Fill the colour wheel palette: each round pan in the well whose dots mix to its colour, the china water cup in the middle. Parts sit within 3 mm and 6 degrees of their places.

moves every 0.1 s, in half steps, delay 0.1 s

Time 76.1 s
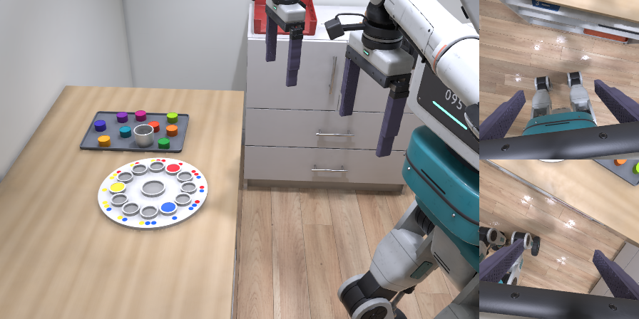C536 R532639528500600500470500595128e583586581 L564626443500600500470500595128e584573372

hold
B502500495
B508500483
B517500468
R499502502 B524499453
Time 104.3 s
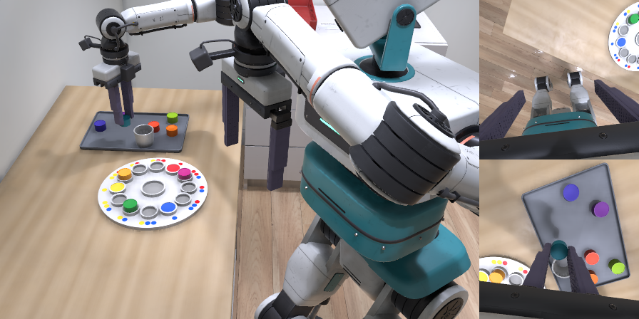C536 R430680535500600501549499587030e500609562 L512626418500600500450500586128e547573353

R536494403
R536498401
R536500401
R534500403
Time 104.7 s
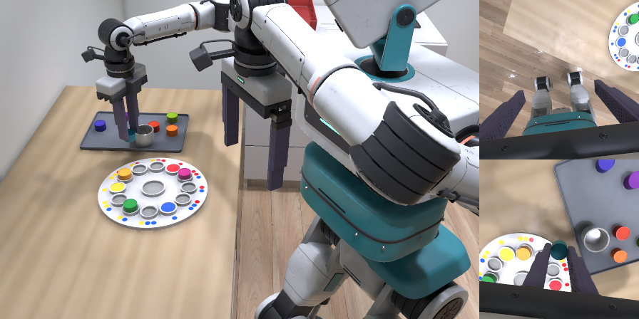C536 R438679514500600501549499587030e498613561 L512626418500600500450500586128e547573353

R536500403e464540472
R536500403
R536500403
R536504403
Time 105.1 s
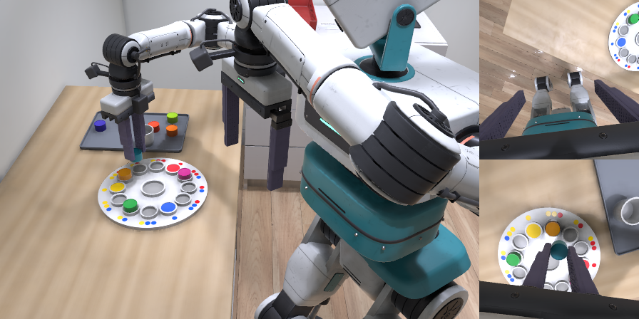C536 R446678492500600500549500587030e489622554 L512626418500600500450500586128e547573353

R534508403
R534512403498502500500e458534436
R532522412e466522442
R526530428e476524452
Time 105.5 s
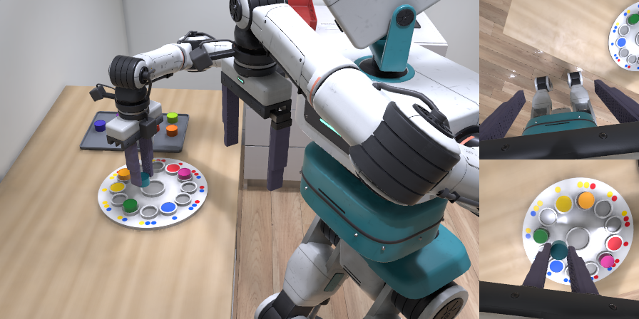C536 R453681471500600500550500586030e479632541 L512626418500600500450500586128e547573353

R516532457e489520470
R508528482
R502516493
hold
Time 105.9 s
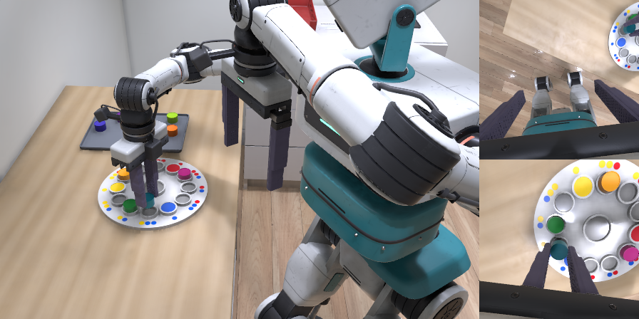C536 R456687463500600500550500586030e476636533 L512626418500600500450500586128e547573353

hold
hold
R500512502
R500524502
R500526502
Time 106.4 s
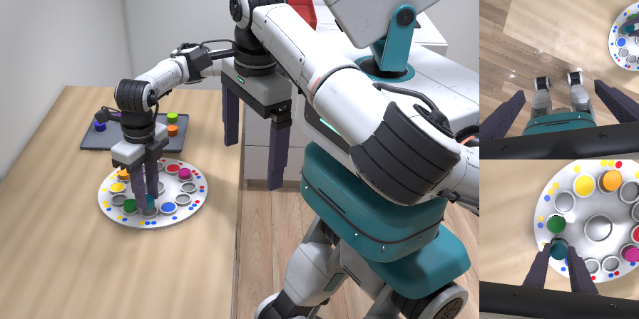C536 R456688463500600500550500587030e476637534 L512626418500600500450500586128e547573353

R500522500
R500516500
R500510500500500500512
hold
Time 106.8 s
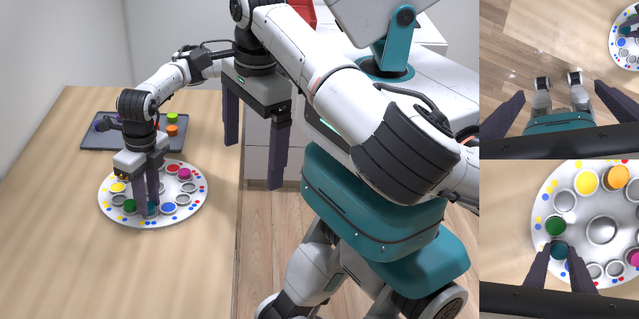C536 R456693463500600500550500587030e477638534 L512626418500600500450500586128e547573353

hold
hold
hold
hold
R500486500
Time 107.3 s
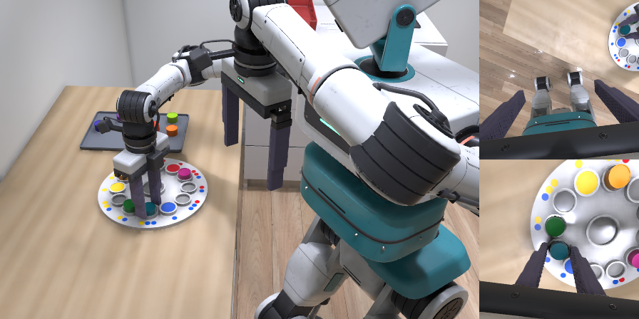C536 R456693463500600500550500587042e477638534 L512626418500600500450500586128e547573353

R499470504
R490460527
R480460554500502500500
R472470579500504500500
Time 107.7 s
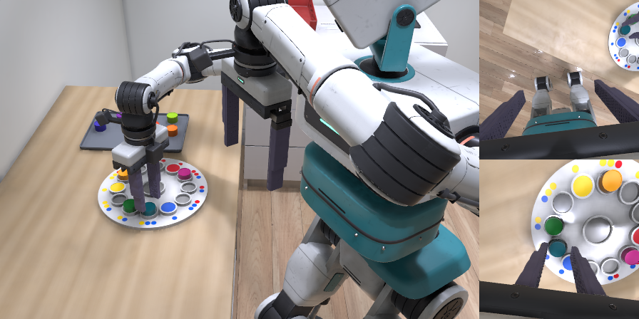C536 R455688465500600500550500586042e477636536 L512626418500600500450500586128e547573353

R466482597502506500500
R461492604
R462498606500504500500
R462500606500506500500
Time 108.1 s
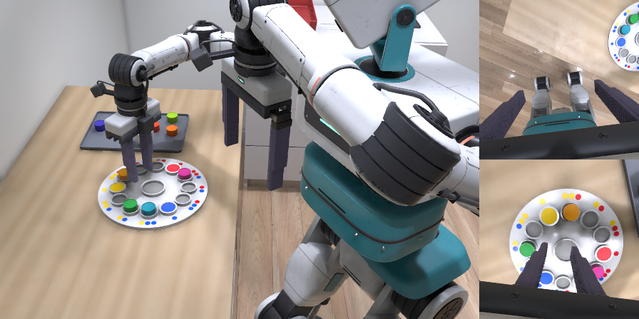C536 R448683485500600500553500585042e485626550 L512626418500600500450500586128e547573353

R461498604500506500500
R461500604500504500500
R462500606500504500500
R462500606502506500500
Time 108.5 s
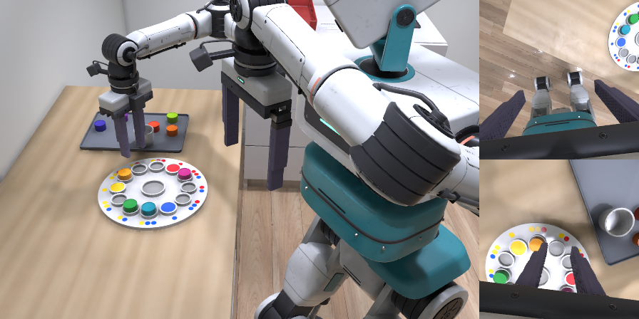C536 R440683509500600499556500583042e496616559 L512626418500600500450500586128e547573353

R461500604502506501500
R461500604500504502500
R462500606500504502500
R462502606502506500500
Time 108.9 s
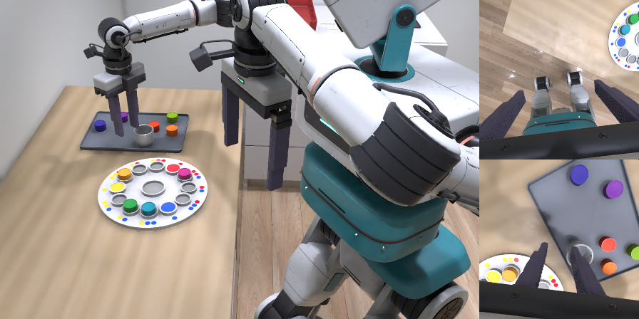C536 R432683532500600499559500581042e501610562 L512626418500600500450500586128e547573353

R461502604502506500500
R464506597502504501500
R468508588502504501500
R476510563502504501500
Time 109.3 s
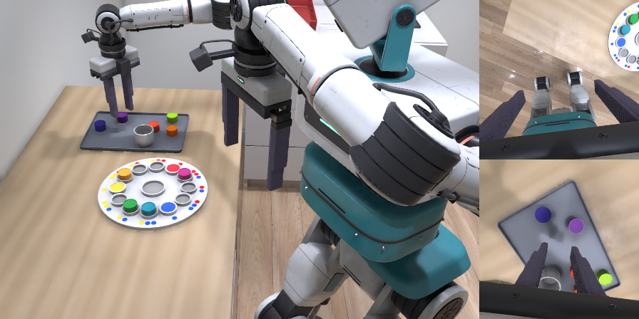C536 R424684555501600499562500578042e499612561 L512626418500600500450500586128e547573353

R486512536
R492508516
hold
hold
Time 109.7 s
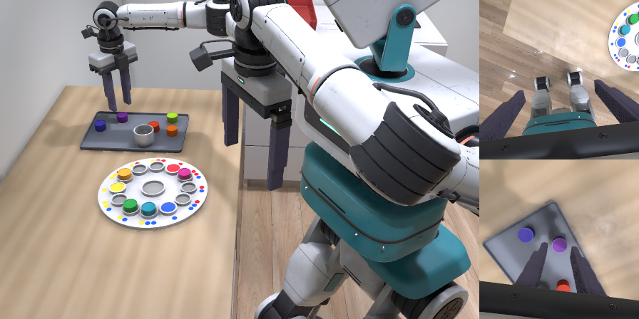C536 R421686565500600500564500577042e496616559 L512626418500600500450500586128e547573353

hold
R502520500
R502538500
R501540498
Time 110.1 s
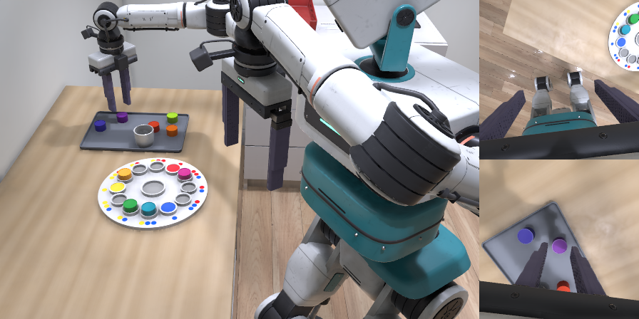C536 R421688565500600500564500577042e496616559 L512626418500600500450500586128e547573353

R500534500
R500520500
R500508500500502500460
R500502500500502500460
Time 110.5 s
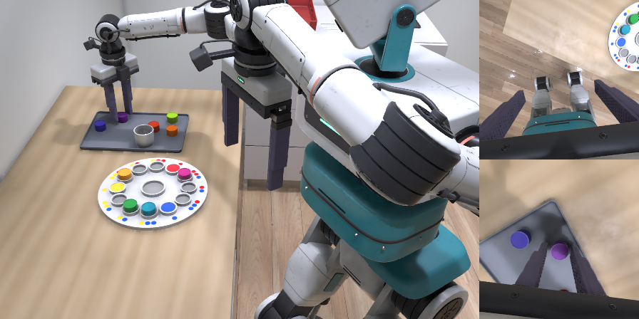C536 R421695565500600500564500577042e495617559 L512626418500600500450500586128e547573353

R500502500500500500460
R500502500500498500469
hold
hold
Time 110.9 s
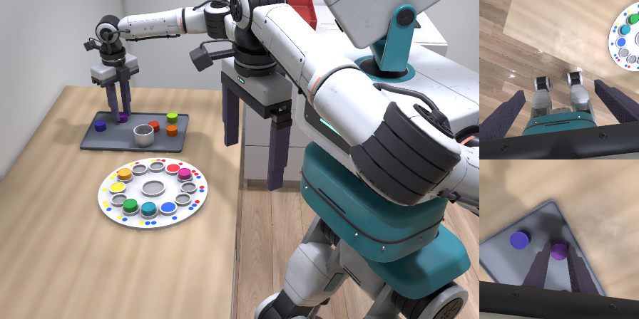C536 R421695565500600500564500577030e495618559 L512626418500600500450500586128e547573353

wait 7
R500488500
R501472498
R511454485
R521444468
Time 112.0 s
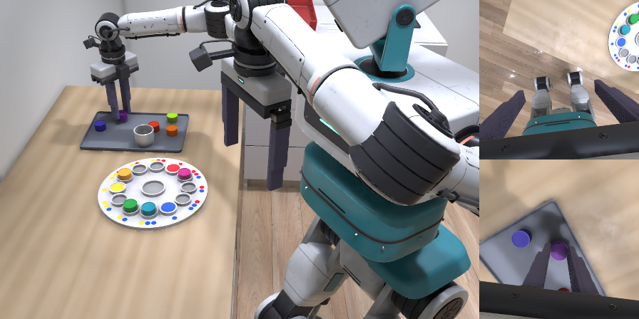C536 R421692565500600500564500577030e496617559 L512626418500600500450500586128e547573353

R539450447
R553466428e538456522
R562482417
R561492413498502499500
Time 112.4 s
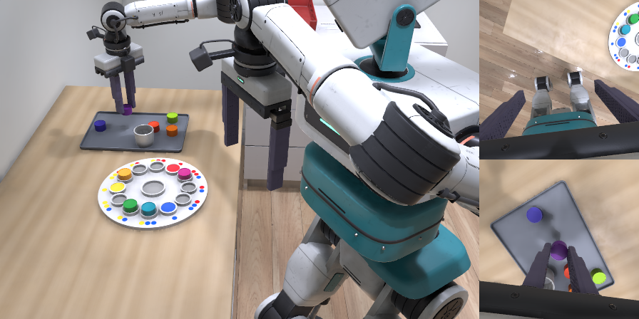C536 R429682553499600501564499577030e503607564 L512626418500600500450500586128e547573353

R563498413
R563500413
R563502413
R561502413
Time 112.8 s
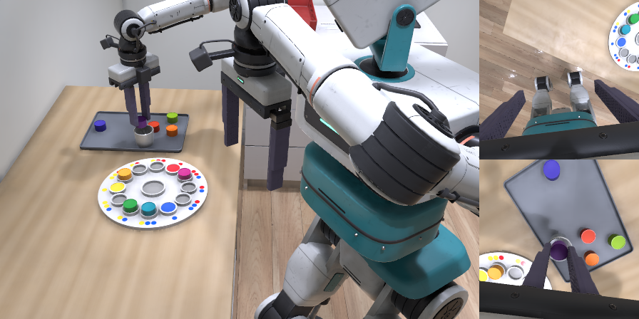C536 R442681534500600501564499577030e509601566 L512626418500600500450500586128e547573353

R561500413
R561500413
R561500413
R560500414
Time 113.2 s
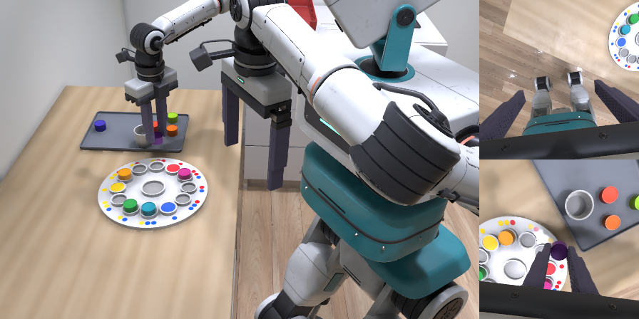C536 R456681515500600501564500577030e510600566 L512626418500600500450500586128e547573353

R561504411
R560508414
R555514421
R549520431
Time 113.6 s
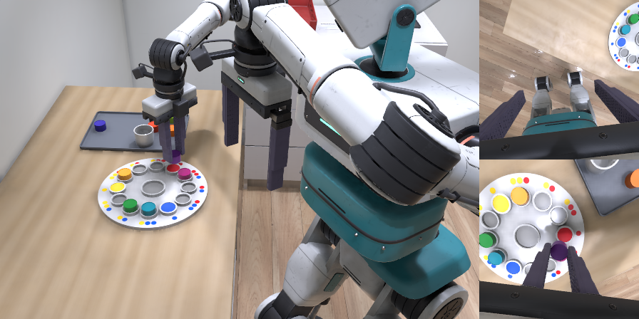C536 R469682496500600501564500577030e502608563 L512626418500600500450500586128e547573353

R534524455
R517522477
R506514490
hold
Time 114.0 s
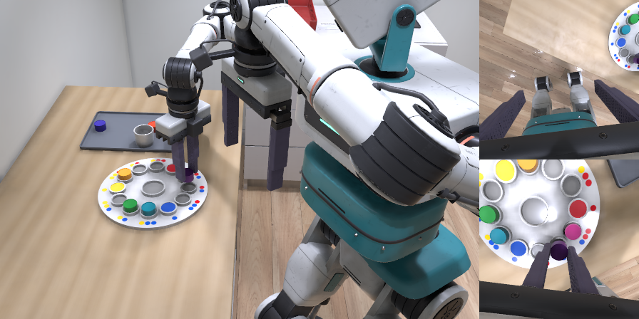C536 R476686485500600500564500577030e494619558 L512626418500600500450500586128e547573353

hold
hold
R500512502
R500524502
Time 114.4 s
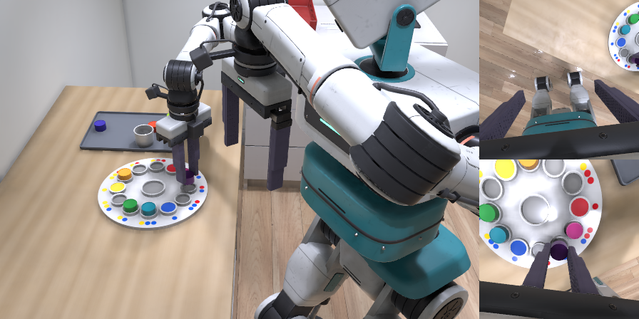C536 R477687485500600500564500577030e494619558 L512626418500600500450500586128e547573353

R502526501
R500522500
R500516500
R500510500500500500511
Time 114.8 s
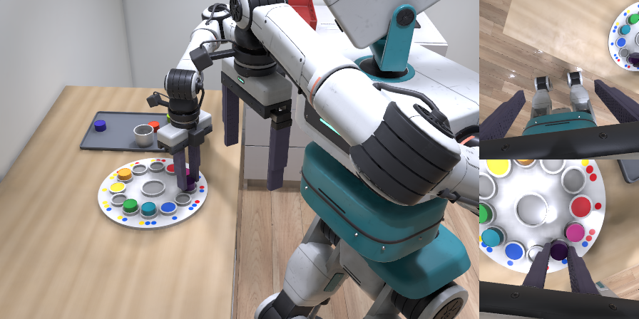C536 R477693485500600500564500577030e494620558 L512626418500600500450500586128e547573353

R500504500
hold
hold
hold
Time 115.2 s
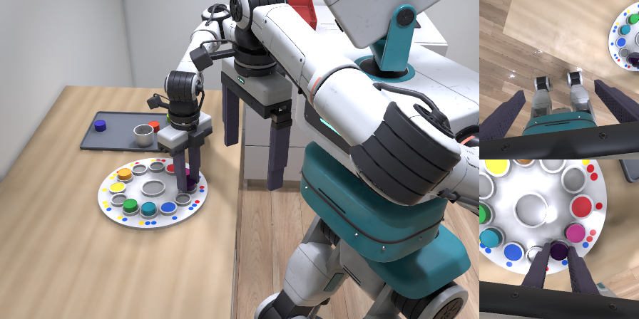C536 R477693485500600500564500577041e494620558 L512626418500600500450500586128e547573353

hold
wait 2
R500486500
R499470504
R494460526
